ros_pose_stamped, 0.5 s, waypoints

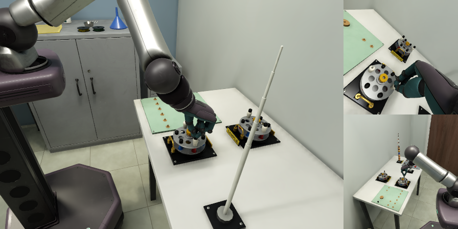R 457 -387 91, 1 0 -100, 99 -11 1, 0, tips 15 42 125, 24 50 125, 6 48 123, -10 41 62, -22 40 56. Base. Camera 151 -760 486, 42 71 -57, 87 -48 4
pose: {position: {x: 0.4569, y: -0.3874, z: 0.0913}, orientation: {x: 0.744, y: 0.668, z: 0.002, w: 0.002}}
gripper: {position: 0.0000}
thumb: {thumb_x: 0.0153, thumb_y: 0.0415, thumb_z: 0.1247}
index: {index_x: 0.0243, index_y: 0.0501, index_z: 0.1254}
middle: {middle_x: 0.0061, middle_y: 0.0482, middle_z: 0.1231}
ring: {ring_x: -0.0100, ring_y: 0.0410, ring_z: 0.0619}
little: {little_x: -0.0216, little_y: 0.0397, little_z: 0.0562}
base: {forward: 0.0000, left: 0.0000, turn_left: 0.000}

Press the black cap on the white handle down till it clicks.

pose: {position: {x: 0.4526, y: -0.3850, z: 0.0714}, orientation: {x: 0.744, y: 0.668, z: 0.000, w: -0.001}}
thumb: {thumb_x: 0.0159, thumb_y: 0.0499, thumb_z: 0.1216}
index: {index_x: 0.0223, index_y: 0.0451, index_z: 0.1234}
middle: {middle_x: 0.0062, middle_y: 0.0468, middle_z: 0.1233}
ring: {ring_x: -0.0100, ring_y: 0.0421, ring_z: 0.0595}
little: {little_x: -0.0210, little_y: 0.0407, little_z: 0.0547}
base: {forward: 0.0001, left: 0.0000, turn_left: 0.000}
